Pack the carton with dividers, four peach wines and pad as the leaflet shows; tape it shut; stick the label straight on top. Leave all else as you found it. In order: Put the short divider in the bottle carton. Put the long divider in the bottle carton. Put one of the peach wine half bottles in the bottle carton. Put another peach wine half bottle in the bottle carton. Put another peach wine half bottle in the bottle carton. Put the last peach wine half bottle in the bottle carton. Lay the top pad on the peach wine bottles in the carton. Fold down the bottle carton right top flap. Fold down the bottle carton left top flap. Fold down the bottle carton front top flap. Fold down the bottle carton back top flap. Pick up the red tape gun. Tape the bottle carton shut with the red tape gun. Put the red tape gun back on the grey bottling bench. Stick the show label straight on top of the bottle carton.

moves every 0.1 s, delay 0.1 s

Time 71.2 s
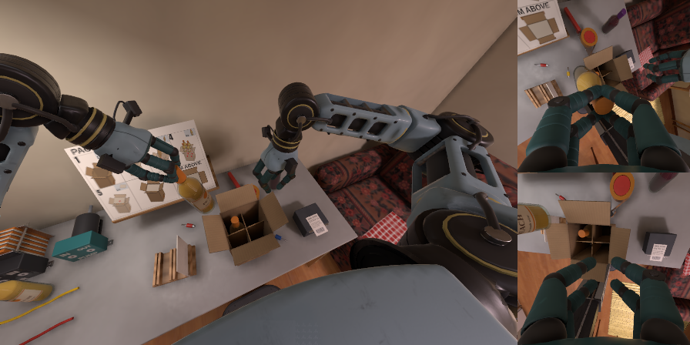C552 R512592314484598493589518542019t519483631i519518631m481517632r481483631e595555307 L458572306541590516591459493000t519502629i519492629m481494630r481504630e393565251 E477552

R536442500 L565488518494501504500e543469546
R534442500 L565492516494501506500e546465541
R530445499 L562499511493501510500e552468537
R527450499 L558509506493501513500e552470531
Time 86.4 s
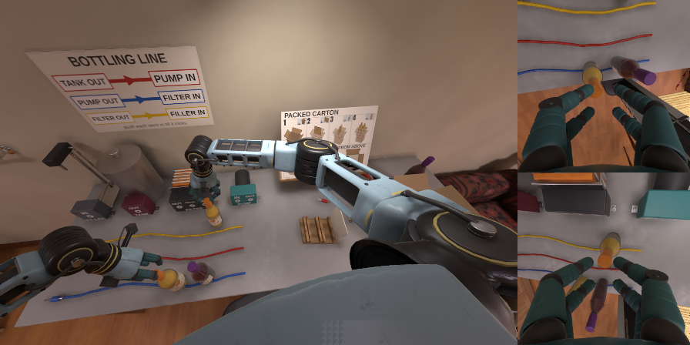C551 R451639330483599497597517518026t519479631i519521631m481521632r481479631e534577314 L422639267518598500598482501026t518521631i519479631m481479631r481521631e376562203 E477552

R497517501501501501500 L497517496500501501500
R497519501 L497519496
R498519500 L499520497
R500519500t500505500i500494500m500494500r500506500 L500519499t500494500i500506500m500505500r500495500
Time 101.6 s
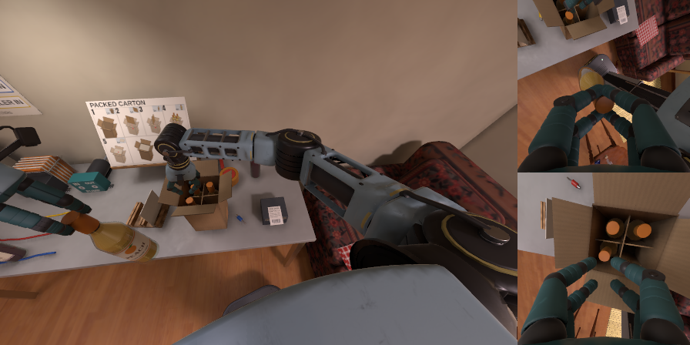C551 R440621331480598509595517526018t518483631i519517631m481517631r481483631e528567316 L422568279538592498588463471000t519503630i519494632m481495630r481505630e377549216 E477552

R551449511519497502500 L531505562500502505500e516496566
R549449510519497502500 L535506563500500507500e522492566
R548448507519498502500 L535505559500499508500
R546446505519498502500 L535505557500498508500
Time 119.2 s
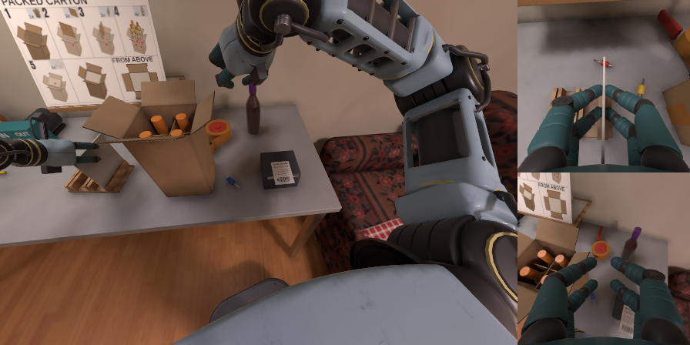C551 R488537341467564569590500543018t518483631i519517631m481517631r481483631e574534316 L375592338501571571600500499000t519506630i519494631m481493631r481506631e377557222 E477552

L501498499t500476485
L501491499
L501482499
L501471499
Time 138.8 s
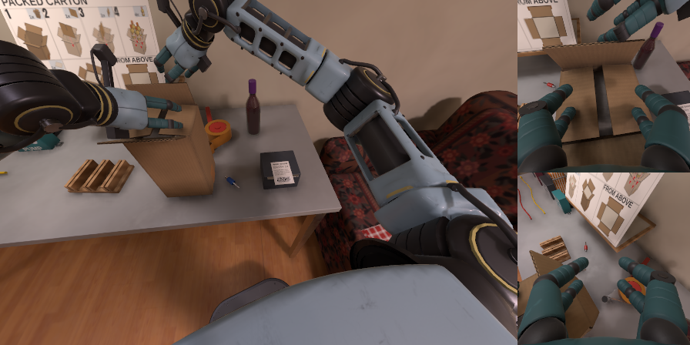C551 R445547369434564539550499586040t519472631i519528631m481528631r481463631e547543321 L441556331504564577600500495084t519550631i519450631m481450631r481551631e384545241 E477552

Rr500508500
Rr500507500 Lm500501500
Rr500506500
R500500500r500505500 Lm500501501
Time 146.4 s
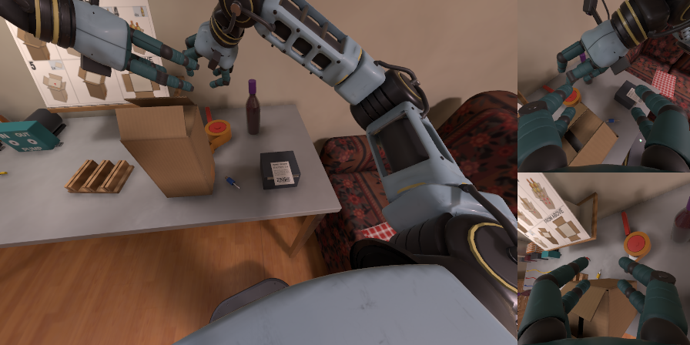C552 R466547365447570548580560501040t519472631i519528631m481528631r481472631e560544321 L462532335556558559572500431084t519550631i519450631m481450631r481550631e391539250 E477552

R507512508481530513500
R507511508481530513500
R507511508481531513500
R507511508482531513500
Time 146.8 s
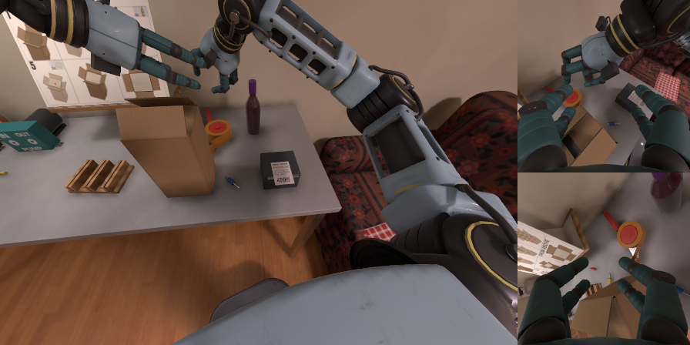C552 R469551369454574550563567459040t519472631i519528631m481528631r481472631e559546321 L463532336556558560573501432084t519550631i519450631m481450631r481550631e392538250 E477552

R507511508483532513500
R507511508483532513500
R507511508484532513500
R507511508484532513500
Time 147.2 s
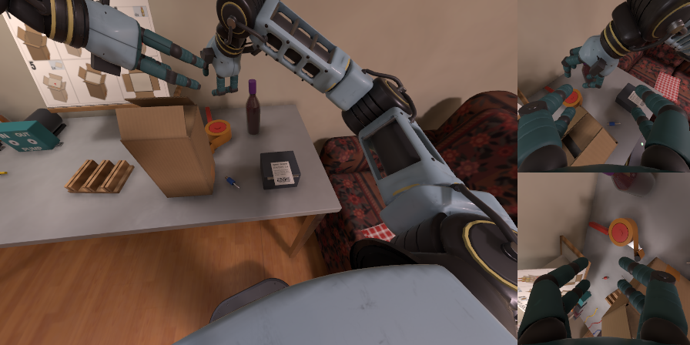C552 R472555372461577550530562428040t519472631i519528631m481528631r481472631e557548322 L463532336556558560573501432084t519550631i519450631m481450631r481550631e392538250 E477552

R507511508485533513500
R507512508485533513500
R507512508486533512500
R507511508487534512500
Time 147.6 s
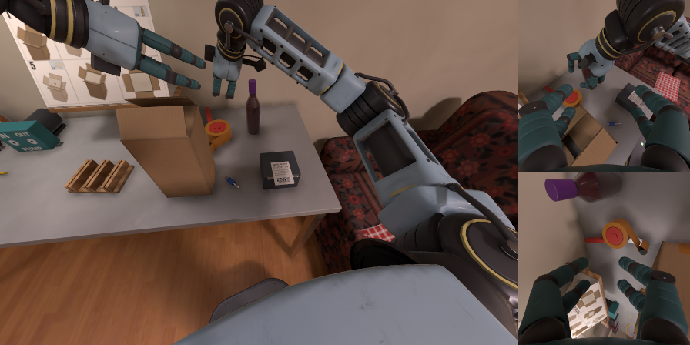C552 R474560375468581550489549414040t519472631i519528631m481528631r481472631e555549322 L463532336556558560573501432084t519550631i519450631m481450631r481550631e392538250 E477552

R507511508487534512500
R507511508488534512500
R507511508488534512500
R507511508488535512500
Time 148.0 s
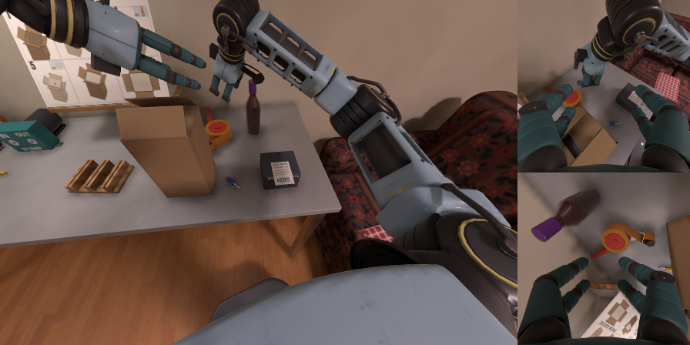C552 R477564378476584548448531420040t519472631i519528631m481528631r481472631e552551322 L463532336556558560573501432084t519550631i519450631m481450631r481550631e392538250 E477552

R507511508489535512500
R507511508489535511500
R507510508490533510500
R506510507490531510500
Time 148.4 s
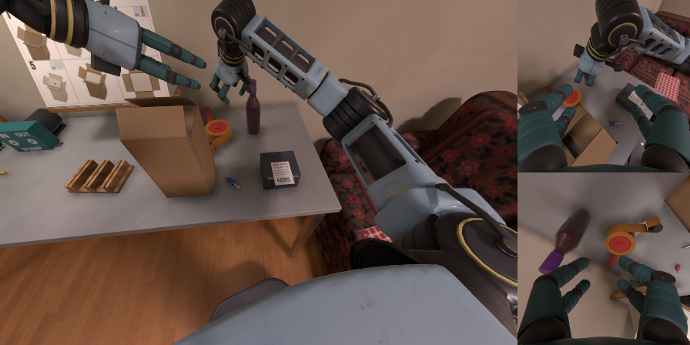C552 R479568381484588545417512446040t519472631i519528631m481528631r481472631e548552322 L463532336556558560573501432084t519550631i519450631m481450631r481550631e392538250 E477552

R505508506492526508500
R504506504494520506500
R503503502497512504500
R502501500499506502500
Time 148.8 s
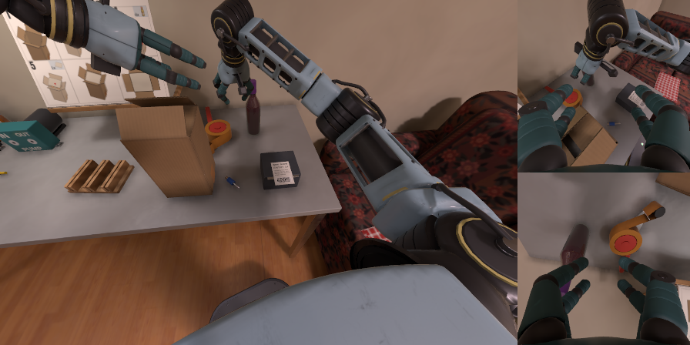C552 R481571383488590541405501469040t519472631i519528631m481528631r481472631e545552321 L463532336556558560573501432084t519550631i519450631m481450631r481550631e392538250 E477552

hold
hold
hold
hold
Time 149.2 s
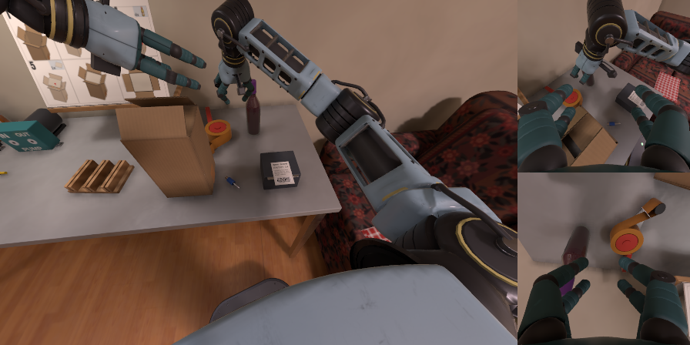C552 R481571383488590541404501471040t519472631i519528631m481528631r481472631e545552321 L463532336556558560573501431084t519550631i519450631m481450631r481550631e392538250 E477552

hold
hold
R501499498
hold
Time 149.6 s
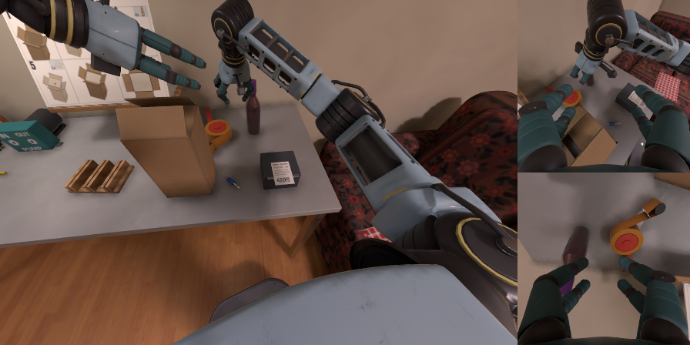C552 R481571383488590541404501471040t519472631i519528631m481528631r481472631e545552321 L463532336556558560573501431084t519550631i519450631m481450631r481550631e392538250 E477552

hold
hold
B501500500
B506502500
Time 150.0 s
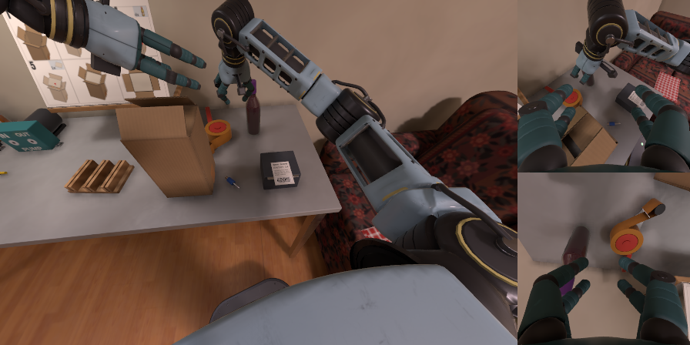C552 R481571383488590541404501471040t519472631i519528631m481528631r481472631e545552322 L463532336556557560573501431084t519550631i519450631m481450631r481550631e392538250 E477552

B515506500
B525512500
B535516500
B543519499
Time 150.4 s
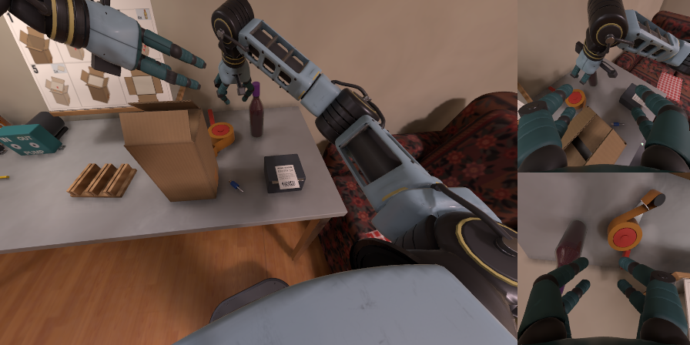C551 R480571384488590541404500471040t519472631i519528631m481528631r481472631e544552322 L462532336556558560573501432084t519550631i519450631m481450631r481550631e391539251 E477552

B548521499
L501499498 B550522500
B551522500
B548521500
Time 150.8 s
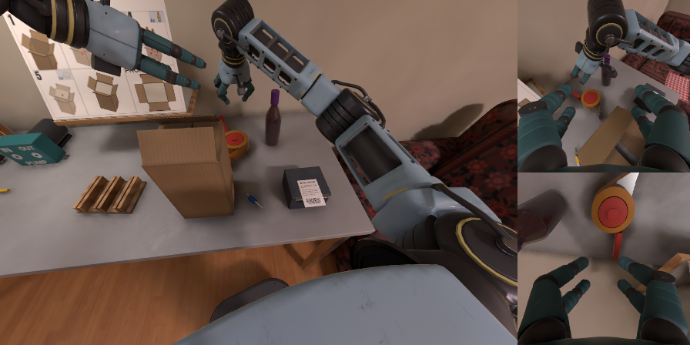C552 R481571383488590541404501471040t519472631i519528631m481528631r481472631e546552321 L463532336556558560573501432084t519550631i519450631m481450631r481550631e392538250 E477552

B543519499
B536516500
L503498497500500500500 B527512500
B517507500
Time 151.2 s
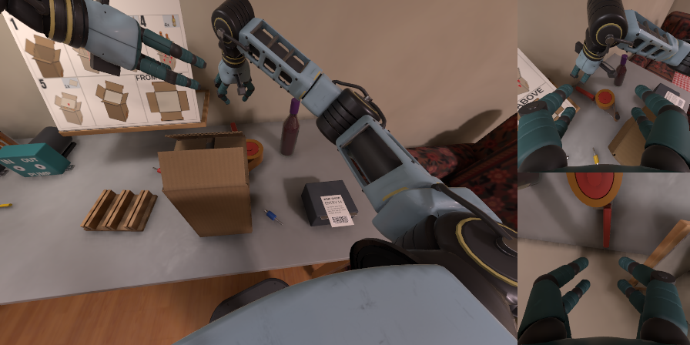C552 R481571383488590541404501471040t519472631i519528631m481528631r481472631e547552321 L463532335556557560573500431084t519550631i519450631m481450631r481550631e392538249 E477552

hold
hold
hold
hold
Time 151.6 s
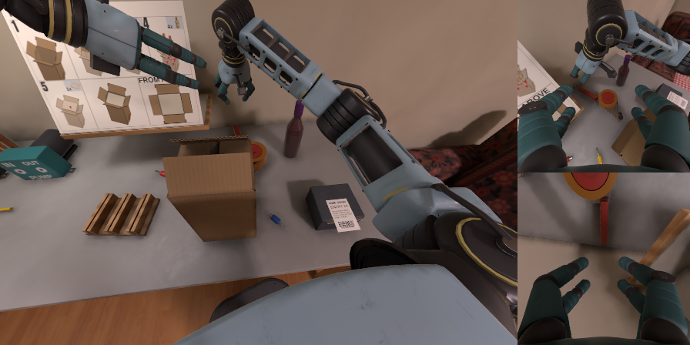C551 R481570383488590541404500471040t519472631i519528631m481528631r481472631e545552322 L463532335556557560573501431084t519550631i519450631m481450631r481550631e391538250 E477552

hold
hold
hold
hold
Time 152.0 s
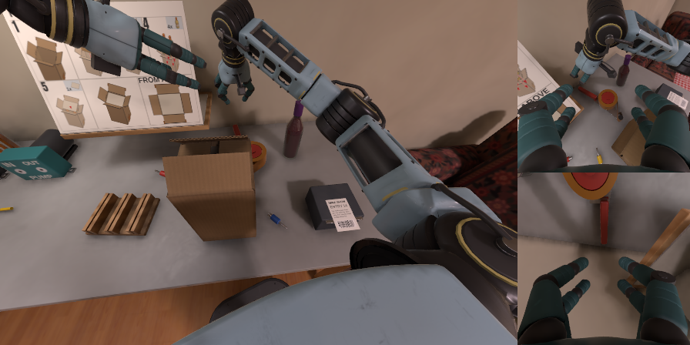C552 R481571383488590541404501471040t519472631i519528631m481528631r481472631e546552321 L463532336556558560573500431084t519550631i519450631m481450631r481550631e392538250 E477552

hold
hold
R500506499t500499500i500501500m500501500r500499500
R500513498
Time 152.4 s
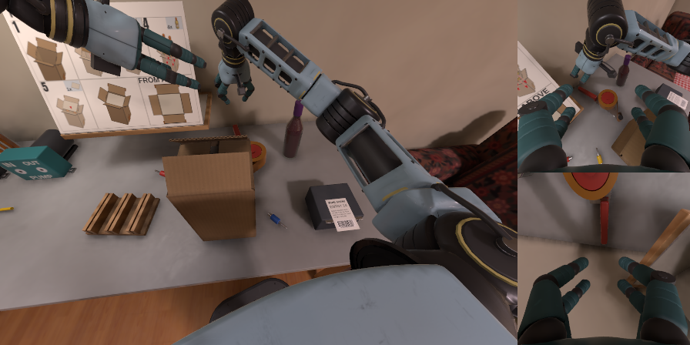C552 R481571383488590541404501471040t519472631i519528631m481528631r481472631e546552321 L463532336556558560573500432084t519550631i519450631m481450631r481550631e392538250 E477552

R501524498
R501533497
R501543497
R500548497499500500500
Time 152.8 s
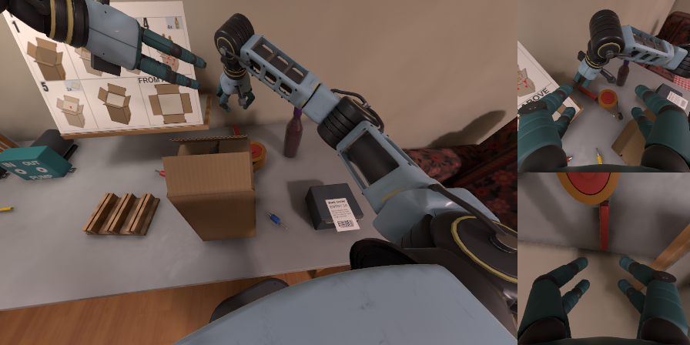C552 R481582383488590541404501471042t519471631i519529631m481529631r481471631e548558321 L463532336556558560573500431084t519550631i519450631m481450631r481550631e392538250 E477552

R500547497
R500541497
R501530497
R501521497
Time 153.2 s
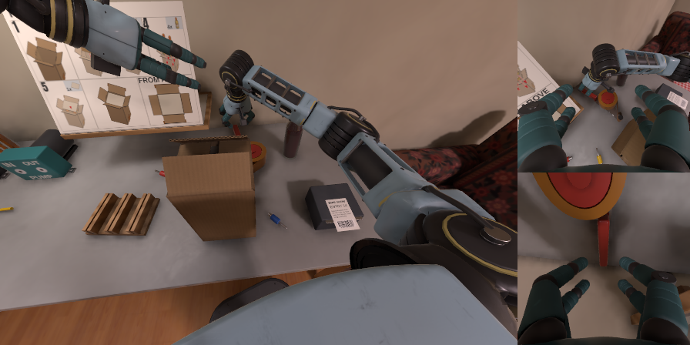C552 R481596382488591541404501471042t519471631i519529631m481529631r481471631e550565320 L463532336556558560573500432084t519550631i519450631m481450631r481550631e392538250 E477552

R501512498
hold
hold
R500500499
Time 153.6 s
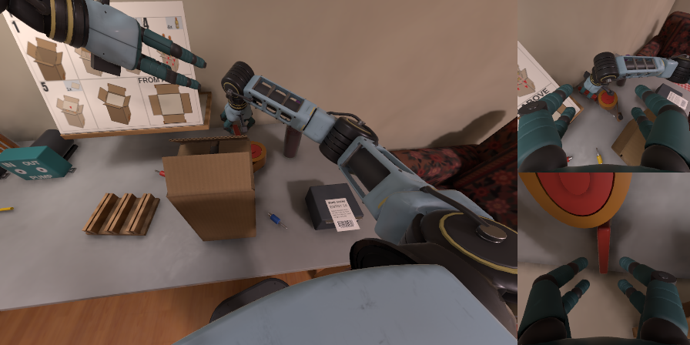C552 R481600382488591541404500471042t519471631i519529631m481529631r481471631e551567320 L463532336556558560573500432084t519550631i519450631m481450631r481550631e392538250 E477552

hold
hold
R501507499500500501500
R501515498
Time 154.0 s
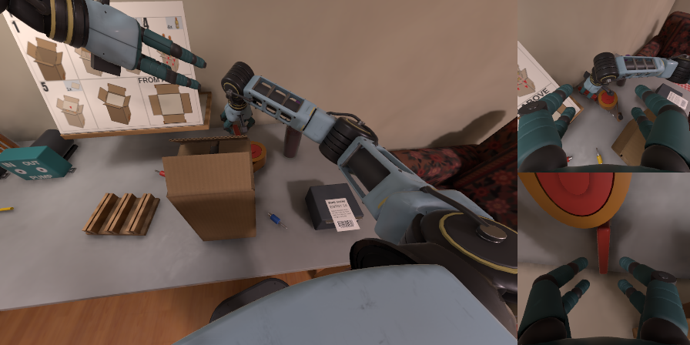C552 R481600382488591540404500471042t519471631i519529631m481529631r481471631e551567320 L463532336556558560573500432084t519550631i519450631m481450631r481550631e392538250 E477552

R501524498
R500529499
R500531499
R500531499t500504500i500495500m500495500r500505500
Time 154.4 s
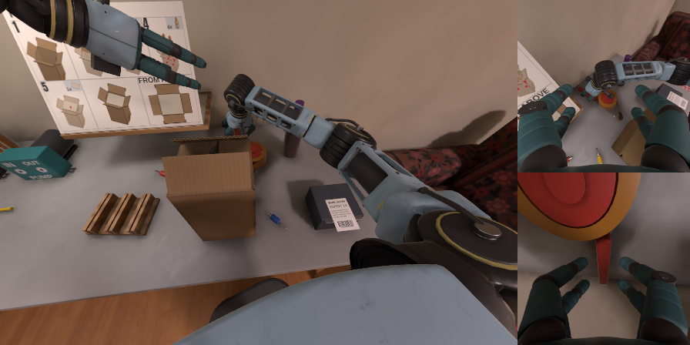C552 R481610382488591540404500471042t519471631i519529631m481529631r481471631e551571319 L463532336556558560573500432084t519550631i519450631m481450631r481550631e392538250 E477552

R500527498
R500521499t500505500i500495500r500505500
R500513498500501500500t500504500i500495500m500495500r500505500
Rt500504500i500495500m500496500r500505500
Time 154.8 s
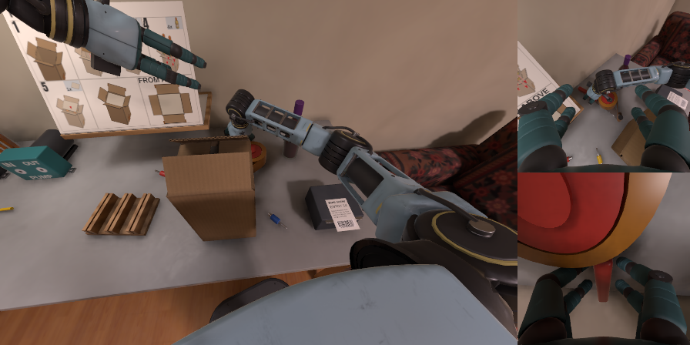C552 R481618382488591540404500471031t519476631i519524631m481524631r481476631e551574318 L463532336556558560573500432084t519550631i519450631m481450631r481550631e392538250 E477552

Rt500504500i500495500m500496500r500505500
Rt500504500i500495500m500496500r500505500
R501499499t500504500i500495500m500496500r500505500
Rt500504500i500495500m500496500r500501500
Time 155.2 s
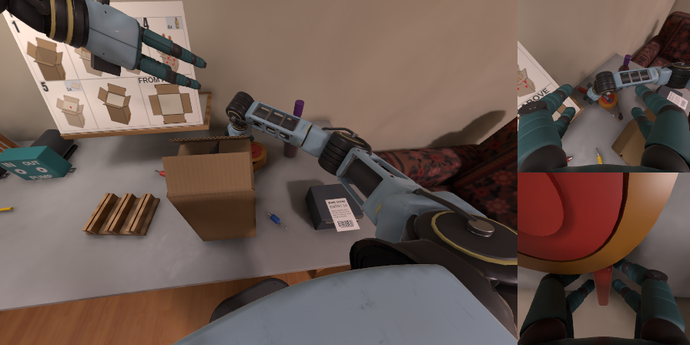C552 R481618382488591540404500472021t519481631i519518631m481519631r481481631e551574318 L463532336556558560573500432084t519550631i519450631m481450631r481550631e392538250 E477552

Rt500502500i500495500m500496500
Rt500499500i500501500m500499500
Rt500510496i500484493m500486494r500518493
Rt500521491i500470484m500472486r500532484
